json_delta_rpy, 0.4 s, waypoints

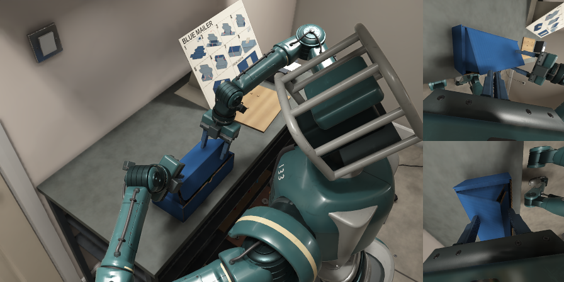R 409 -86 118, 11 18 -98, -99 -6 -12, 62. L 392 100 173, 13 -68 -72, -11 -73 67, 4. Base. Camera -71 588 979, 42 -57 -70, -80 -59 1

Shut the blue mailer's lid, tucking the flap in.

{"right": {"position": {"x": -9.6, "y": 1.2, "z": -13.9}, "rotation": {"roll": 0.5, "pitch": -7.4, "yaw": 0.5}, "grip": 0.59}, "left": {"position": {"x": 7.2, "y": -50.2, "z": -23.0}, "rotation": {"roll": 13.0, "pitch": 7.7, "yaw": 4.1}, "grip": 0.00}, "base": {"forward": -0.1, "left": -0.1, "turn_left": 0.0}}
